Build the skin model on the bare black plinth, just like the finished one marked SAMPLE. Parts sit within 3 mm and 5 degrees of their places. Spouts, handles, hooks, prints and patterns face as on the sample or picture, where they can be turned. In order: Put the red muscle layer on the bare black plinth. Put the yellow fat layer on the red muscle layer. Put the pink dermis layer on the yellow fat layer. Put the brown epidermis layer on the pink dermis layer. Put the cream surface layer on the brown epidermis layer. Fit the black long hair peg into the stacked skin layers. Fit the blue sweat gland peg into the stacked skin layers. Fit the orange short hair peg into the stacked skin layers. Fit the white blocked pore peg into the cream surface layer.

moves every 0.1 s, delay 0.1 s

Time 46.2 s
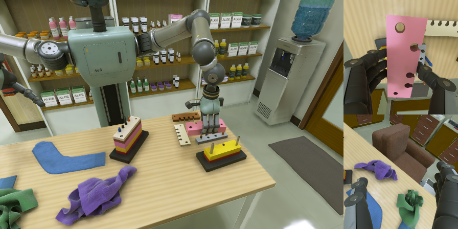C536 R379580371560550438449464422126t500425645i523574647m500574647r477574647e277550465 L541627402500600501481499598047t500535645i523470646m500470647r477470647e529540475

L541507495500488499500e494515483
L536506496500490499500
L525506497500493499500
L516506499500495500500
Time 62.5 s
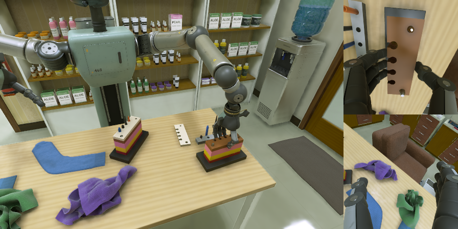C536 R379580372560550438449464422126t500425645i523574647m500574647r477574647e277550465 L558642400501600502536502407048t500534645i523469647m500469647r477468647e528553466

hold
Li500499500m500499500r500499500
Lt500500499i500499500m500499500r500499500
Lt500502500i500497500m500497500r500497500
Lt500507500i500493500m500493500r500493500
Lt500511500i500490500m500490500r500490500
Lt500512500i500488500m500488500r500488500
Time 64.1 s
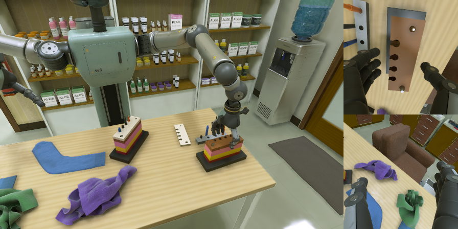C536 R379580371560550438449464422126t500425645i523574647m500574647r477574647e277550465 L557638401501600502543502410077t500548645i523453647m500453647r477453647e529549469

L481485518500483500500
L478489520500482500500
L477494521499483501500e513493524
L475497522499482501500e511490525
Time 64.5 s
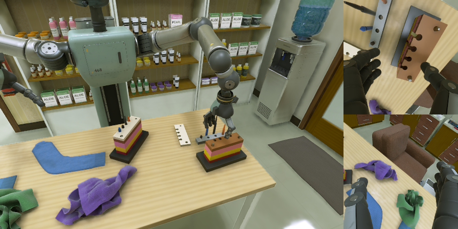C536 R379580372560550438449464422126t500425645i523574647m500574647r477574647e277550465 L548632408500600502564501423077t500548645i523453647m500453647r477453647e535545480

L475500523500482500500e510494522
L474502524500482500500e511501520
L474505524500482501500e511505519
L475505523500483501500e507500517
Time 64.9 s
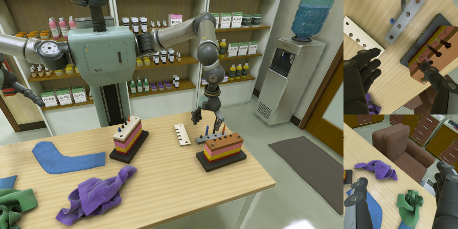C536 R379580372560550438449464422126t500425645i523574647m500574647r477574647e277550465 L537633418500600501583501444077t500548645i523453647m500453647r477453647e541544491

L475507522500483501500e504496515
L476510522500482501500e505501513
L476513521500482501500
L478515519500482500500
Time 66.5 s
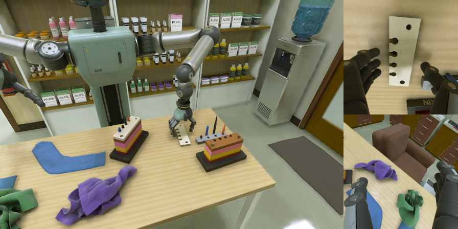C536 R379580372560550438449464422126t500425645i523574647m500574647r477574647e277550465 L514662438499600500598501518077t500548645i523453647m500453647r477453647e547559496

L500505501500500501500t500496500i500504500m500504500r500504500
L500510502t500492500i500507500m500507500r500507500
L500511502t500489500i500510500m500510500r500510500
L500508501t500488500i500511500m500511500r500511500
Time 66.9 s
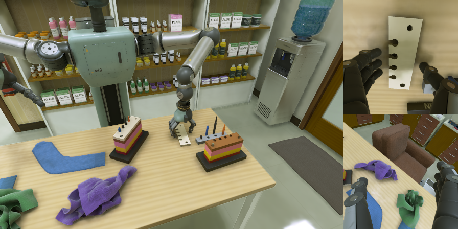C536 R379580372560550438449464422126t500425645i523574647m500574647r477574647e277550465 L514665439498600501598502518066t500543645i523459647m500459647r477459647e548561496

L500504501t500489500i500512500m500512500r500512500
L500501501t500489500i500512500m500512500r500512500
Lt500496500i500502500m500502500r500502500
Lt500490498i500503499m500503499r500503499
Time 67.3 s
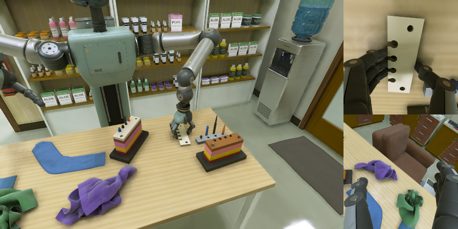C536 R379580372560550438449464422126t500425645i523574647m500574647r477574647e277550465 L514667439498600501598502518048t500535645i523469647m500469647r477469647e548561495

Lt500483495i500506498m500506498r500506498
Lt500482495i500508498m500508498r500508498
Lt500482495i500510498m500510498r500510498
Lt500483496
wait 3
L500490501500503500500
L501479500500506500500
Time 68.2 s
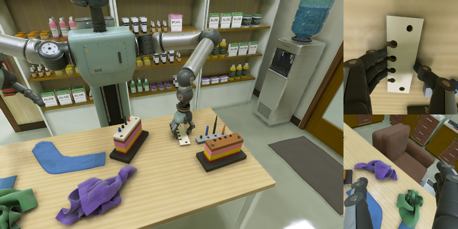C536 R379580372560550438449464422126t500425645i523574647m500574647r477574647e277550465 L514666439498600501598502518047t500533644i523468646m500468646r477468646e548561496

L503468499500511500500
L505461497500515500500
L507459495500516500500e495478504
L510463493501517500500e494478501
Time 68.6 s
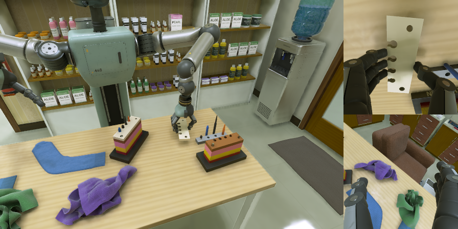C536 R379580372560550438449464422126t500425645i523574647m500574647r477574647e277550465 L516652437498600501600502499047t500533644i523468646m500468646r477468646e547553499

L512468490501518500500
L514472488500518500500
L517478486500517500500
L519481485500517500500
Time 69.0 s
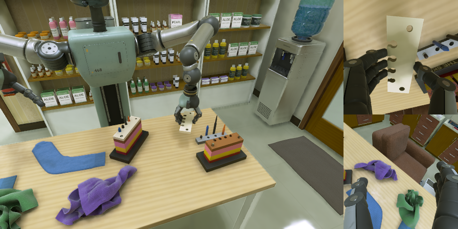C536 R379580371560550438449464422126t500425645i523574647m500574647r477574647e277550465 L521639432498600502596503473047t500533644i523468646m500468646r477468646e544547498

L520485484500517500500
L521487482500518500500
L523491480499518499500
L525494479499518499500e489492482
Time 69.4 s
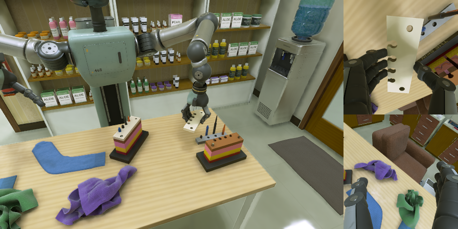C536 R379580372560550438449464422126t500425645i523574647m500574647r477574647e277550465 L530633424498600502586503448047t500533644i523468646m500468646r477468646e541544493

L525496480500518500500
L526496479500518499500
L525499479500517499500
L526499479500518500500
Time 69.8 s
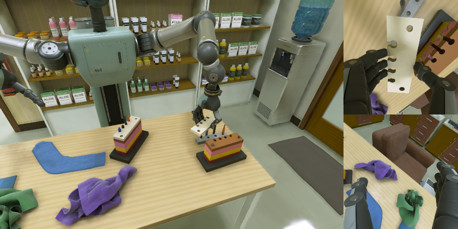C536 R379580372560550438449464422126t500425645i523574647m500574647r477574647e277550465 L541631414499600503569503428047t500533644i523468646m500468646r477468646e535542483

L526499479500518500500
L525500480500517500500
L522501482500515500500
L519502485499513499500
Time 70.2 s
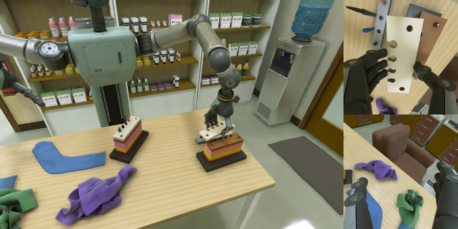C536 R379580371560550438449464422126t500425645i523574647m500574647r477574647e277550465 L552631404498600504548504412047t500533644i523468646m500468646r477468646e528545470

L514503489499509499500
L509503494500506500500
hold
L501500500499501499500
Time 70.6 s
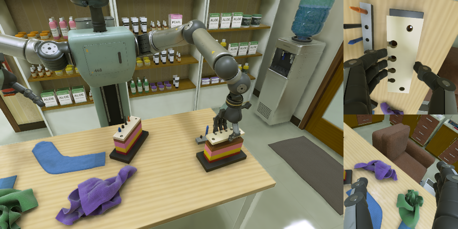C536 R379580372560550438449464422126t500425645i523574647m500574647r477574647e277550465 L558633399499600504536504407047t500533644i523468646m500468646r477468646e523548464

L500499502
hold
hold
L500504501
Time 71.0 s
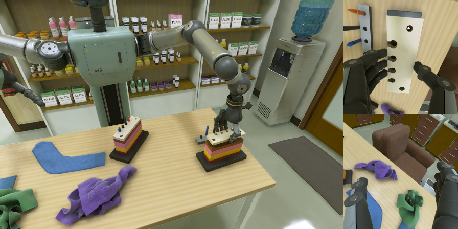C536 R379580372560550438449464422126t500425645i523574647m500574647r477574647e277550465 L558633399500600503536503407047t500533644i523468646m500468646r477468646e524548465

L500507500
L500508501499499501500
L500507502
L500507503500500500500
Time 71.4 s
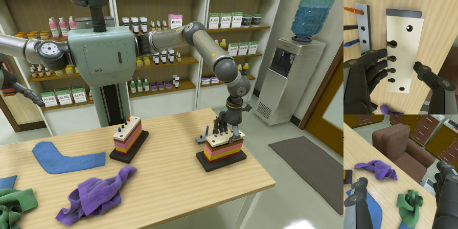C536 R379581371560550438449464422126t500425645i523574647m500574647r477574647e277550465 L558636399499600502537503407047t500533644i523468646m500468646r477468646e526549465

L499506502
L499504501
hold
hold
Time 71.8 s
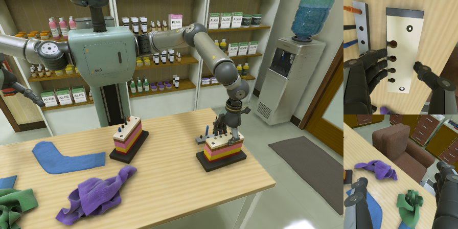C536 R379580371560550438449464422126t500425645i523574647m500574647r477574647e277550465 L558638399499600503536503407047t500533644i523468646m500468646r477468646e526550465

hold
Lt500486498i500504500m500508499r500504500
Lt500499503i500490503m500495503r500490503
Lt500521506i500460500m500482504r500460500
Lt500537502i500443491m500465501r500443491
Lt500540498i500448484m500464498r500448484
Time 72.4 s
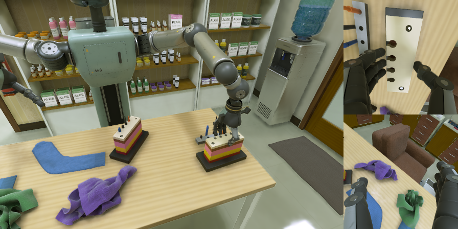C536 R379580372560550438449464422126t500425645i523574647m500574647r477574647e277550465 L558638399499600503536503407066t500541649i523445650m500457650r477445650e526550465

Lt500528495i500465482r500465482
Li500482488m500489497r500482487
Li500491493r500491493
hold
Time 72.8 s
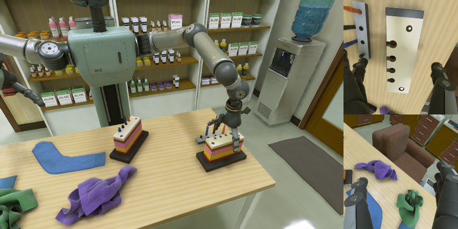C536 R379580372560550438449464422126t500425645i523574647m500574647r477574647e277550465 L558638399499600503536503407126t500573646i523399631m500427647r477400631e526550465

L500495502500501499500t500498499m500503499
L500486504500504498500t500494500m500507500r500498498
L499478509499507496500t500491500m500509500
L498475516499510494500t500490500m500510500
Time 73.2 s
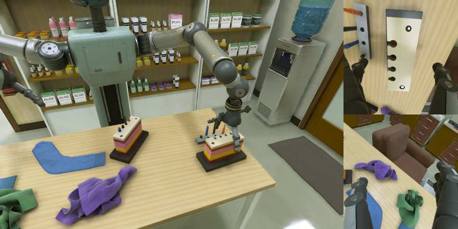C536 R379581371560550438449464422126t500425645i523574647m500574647r477574647e277550465 L558635400502600503532502405121t500571646i523399631m500432647r477399630e526546468

L498476523500513492500t500491499m500510499
L498483529500515492500t500492499m500511499
L497490532500515492500t500494499m500511499
L497495533500514492500t500494499m500511500e517492538
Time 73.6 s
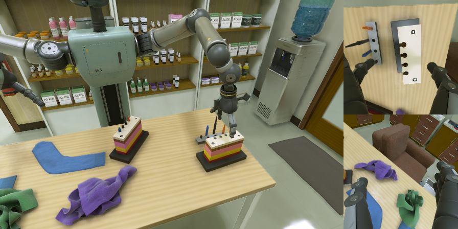C536 R379580372560550438449464422126t500425645i523574647m500574647r477574647e277550465 L557626410514599500512498401097t500560645i523399631m500445646r477400631e532535484

L497498533500513492500t500493500m500511501e518499536
L498500532500513492500t500492500m500511501
L498502533500514492500t500491500m500512500
L497504534500514492500t500491500m500512500
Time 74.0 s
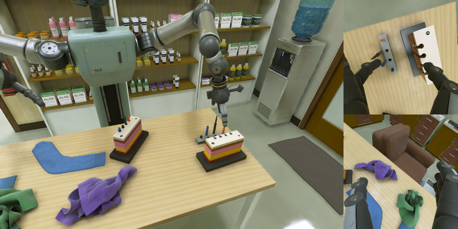C536 R379580372560550438449464422126t500425645i523574647m500574647r477574647e277550465 L557626424525597495491497400077t500553645i523399631m500458647r477400631e540535500

L497507532500513492500t500491500m500512500
L498510528500512493500t500491500m500511500
L499511520500509495500t500491500m500505500e509512520
L499512512500506496500t500491500m500504500e509515512
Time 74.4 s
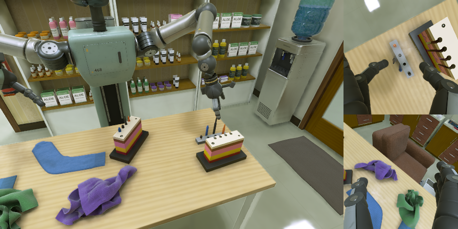C536 R379580372560550438449464422126t500425645i523574647m500574647r477574647e277550465 L556629437534593489472499404054t500543645i523399631m500471647r477400631e544538513

L499509506500504498500t500490500
L499504503t500489500
Lt500498500m500504499
Lt500494499i500501500m500512497r500500499
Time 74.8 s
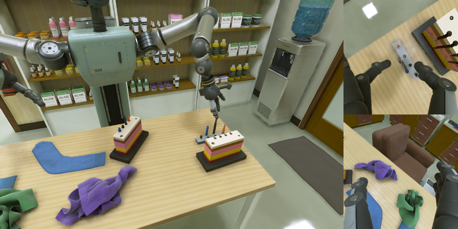C536 R379580372560550438449464422126t500425645i523574647m500574647r477574647e277550465 L556632439536592487467499406041t500533645i523399631m500474647r477400631e546541515

L500499501t500498500i500499498m500499500r500498498
L500503501t500495500m500500501
L500511501t500495500m500501501
L500518501t500495500
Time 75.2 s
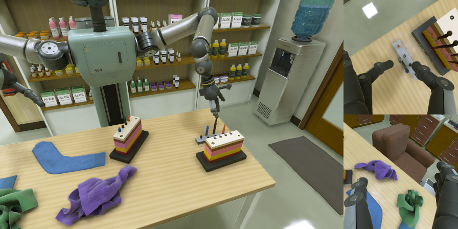C536 R379580372560550438449464422126t500425645i523574647m500574647r477574647e277550465 L556633439536592487467499405035t500529645i523402633m500477647r477401632e546542514

L500523500500499500500t500495500m500505500e506516492
L500522501t500495500m500505500e506519492
L500518501t500495500m500505500e505516495
L500510501t500495500m500505500e503510497
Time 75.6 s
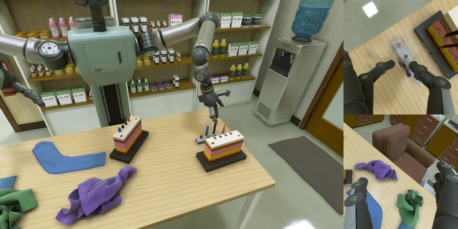C536 R379581372560550438449464422126t500425645i523574647m500574647r477574647e277550465 L556643439536592488468500405023t500524645i523402633m500483647r477401632e548548512

L500503501500500500500t500495500m500505500e501504498
Lt500495500m500505500e500501498
Lt500495500m500505500
Lt500495500m500505500
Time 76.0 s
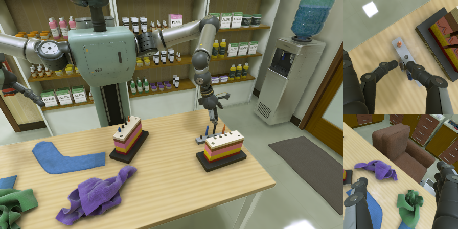C536 R379580372560550438449464422126t500425645i523574647m500574647r477574647e277550465 L556645439536592488468500405012t500519645i523402633m500488647r477401632e549549511

Lt500495500m500505500
Lt500495500m500505500
Lt500499500m500501500
Lt500497499i500497497m500507497r500498498
